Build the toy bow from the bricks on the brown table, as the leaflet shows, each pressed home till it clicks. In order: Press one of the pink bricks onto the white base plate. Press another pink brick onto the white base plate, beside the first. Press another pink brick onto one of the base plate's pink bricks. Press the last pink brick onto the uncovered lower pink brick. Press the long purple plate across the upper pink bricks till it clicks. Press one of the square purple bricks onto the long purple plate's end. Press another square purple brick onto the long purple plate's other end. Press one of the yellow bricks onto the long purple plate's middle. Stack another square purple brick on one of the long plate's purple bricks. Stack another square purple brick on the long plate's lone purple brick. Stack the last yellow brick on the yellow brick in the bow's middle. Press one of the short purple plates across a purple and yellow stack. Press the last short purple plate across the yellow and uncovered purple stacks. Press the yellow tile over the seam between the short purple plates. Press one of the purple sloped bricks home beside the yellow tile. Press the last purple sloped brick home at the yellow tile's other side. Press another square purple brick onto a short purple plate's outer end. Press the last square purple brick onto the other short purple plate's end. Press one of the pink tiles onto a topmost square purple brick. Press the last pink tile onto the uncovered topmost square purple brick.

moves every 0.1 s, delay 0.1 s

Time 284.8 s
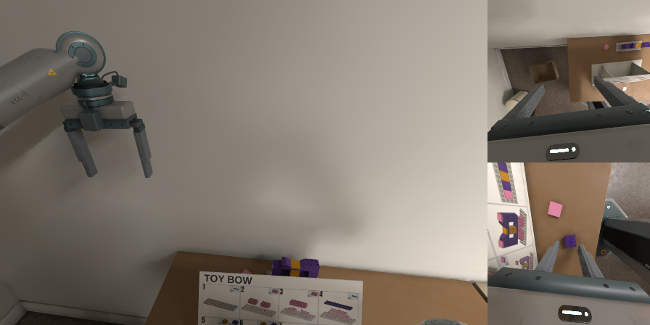C531 R521696273500600500484500401048e602637294 L425579364500600500600500498128e369548311

R504513496500486500500
R503521498500493500500
R501522498
R501519499
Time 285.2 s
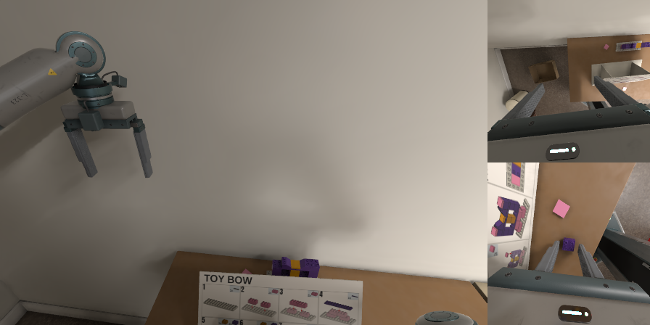C531 R522700272500600501504501400048e603635295 L425579364500600500600500498128e369548311

R500511500
hold
hold
hold
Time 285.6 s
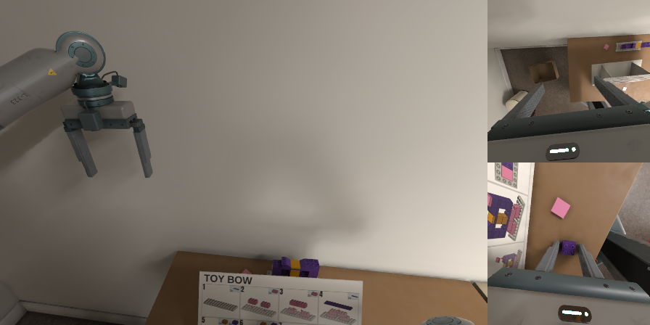C531 R522705272500600500504500400048e603636294 L425579364500600500600500498128e369548311

hold
R501500498500500500460
R501500498500500500460
R501500499500500500460
R500499499500500500490
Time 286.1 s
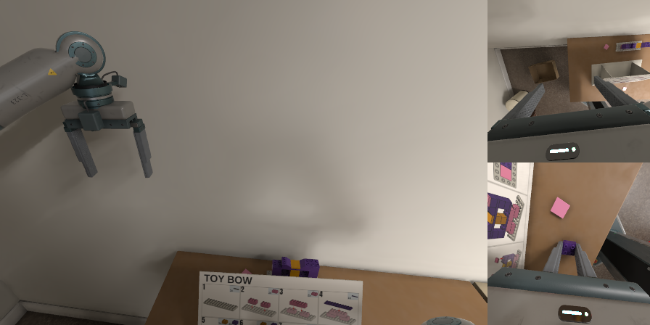C531 R522705272500600500504500400031e604636294 L425579364500600500600500498128e369548311

R500492500500500500490
R500480500500500500490
R500463507e496484519
R499447520500501499500
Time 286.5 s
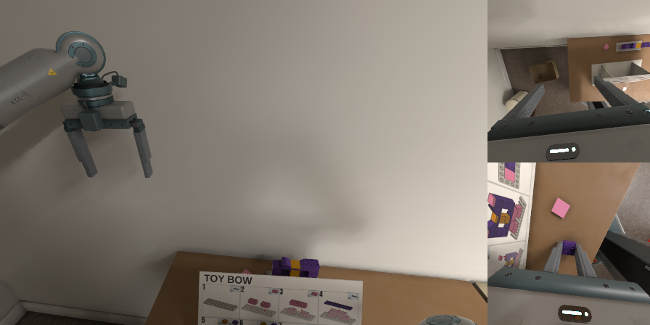C531 R522701272500600500504500400031e603636294 L425579364500600500600500498128e369548311

R498435535
R498429545500501498500
R499425551500502498500
R501424554500502498500
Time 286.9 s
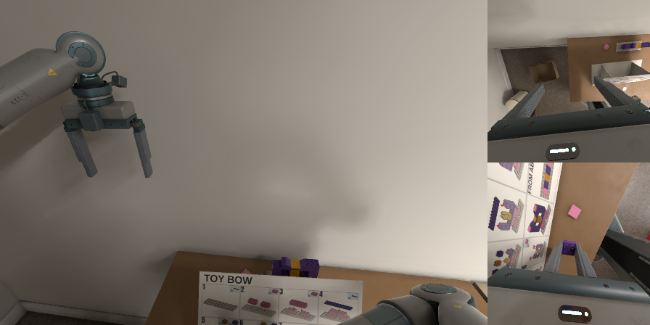C531 R521681283501600500503500400031e601626305 L425579364500600500600500498128e369548311

R502423557500502499500
R503424559500502499500
R504426561500503499500
R505429564
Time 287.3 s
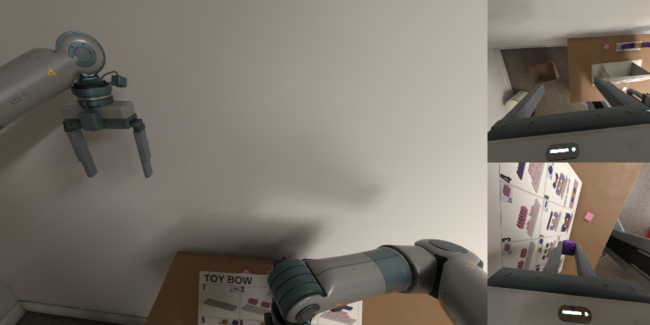C531 R522656302502600500501500400031e602607317 L425579364500600500600500498128e369548310

R506435568500503500500e511430517
R507443573e513419514
R508457578501503501500e510430509
R508476580501503501500e507456504
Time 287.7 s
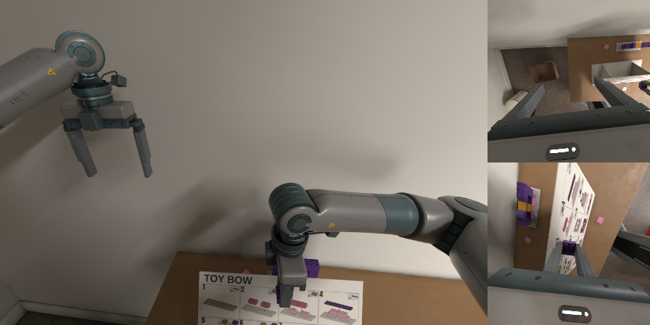C531 R524635325503600499498499400031e605584323 L425579363500600500600500498128e369548310

R509500579501503501500e499487502
R510525575501503501500
R510547569501503501500
R509564561502503501500
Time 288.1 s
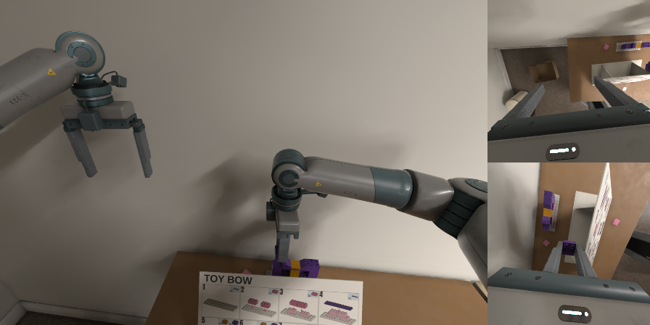C531 R526636351502600498495498400031e606574325 L425579363500600500600500498128e369548310

R509574553502502501500
R508578544502502501500
R507571535
R505559525502501501500
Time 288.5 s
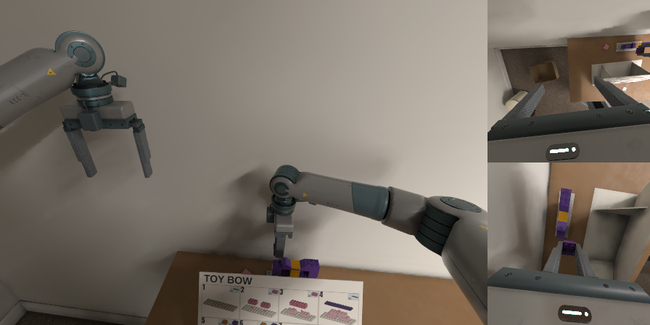C531 R529659369501600498492498400031e601585325 L425579363500600500600500498128e369548310

R503542515
R502527506
R501515500
hold
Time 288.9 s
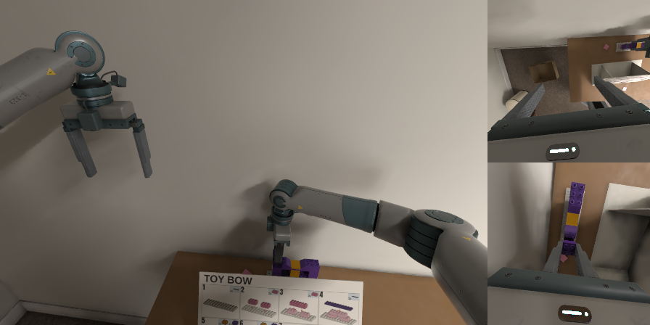C531 R530672375500600500491500400031e598593324 L425579363500600500600500498128e369548310

hold
hold
hold
hold
R500507499500501500500
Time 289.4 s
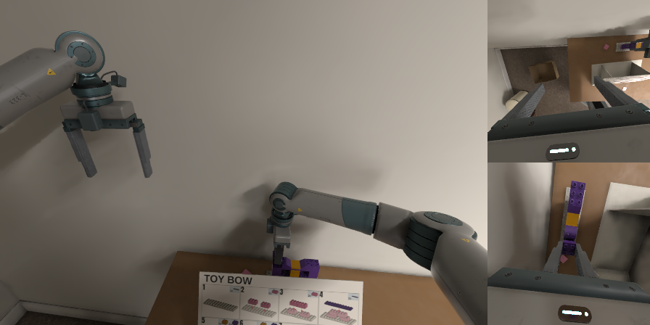C531 R530674374500600500491500400031e598594324 L425579363500600500600500498128e369548310

R500514499
R501516499
R501512499
R502506499
